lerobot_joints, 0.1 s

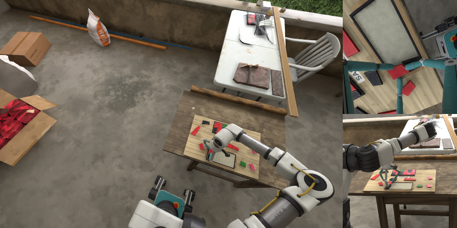R joints 109 41 -120 105 -89 67 118, 503 -141 3, 0 -2 -100, -56 83 -1, 34, tips 0 -24 167, 19 11 167, -21 12 167. Torso joints 222. Base. Camera 183 18 1024, 43 18 -89, 39 -92 -1
{"j1.pos": 109.0, "j2.pos": 40.9, "j3.pos": -119.8, "j4.pos": 104.6, "j5.pos": -89.4, "j6.pos": 66.7, "j7.pos": 117.7, "grip.pos": 19, "thumb_x.pos": 0.0, "thumb_y.pos": -23.5, "thumb_z.pos": 167.0, "index_x.pos": 18.7, "index_y.pos": 11.1, "index_z.pos": 166.8, "middle_x.pos": -21.3, "middle_y.pos": 12.0, "middle_z.pos": 167.0, "t1.pos": 222.3, "forward.pos": 0.0, "left.pos": 0.0, "turn_left.pos": 0.0}

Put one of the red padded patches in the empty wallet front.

{"j1.pos": 108.9, "j2.pos": 41.1, "j3.pos": -120.0, "j4.pos": 105.2, "j5.pos": -90.1, "j6.pos": 66.6, "j7.pos": 118.3, "grip.pos": 11, "thumb_x.pos": 0.0, "thumb_y.pos": -19.2, "thumb_z.pos": 165.0, "index_x.pos": 17.4, "index_y.pos": 11.1, "index_z.pos": 166.4, "middle_x.pos": -14.5, "middle_y.pos": 6.0, "middle_z.pos": 163.2, "t1.pos": 222.3, "forward.pos": 0.1, "left.pos": -0.2, "turn_left.pos": 0.0}
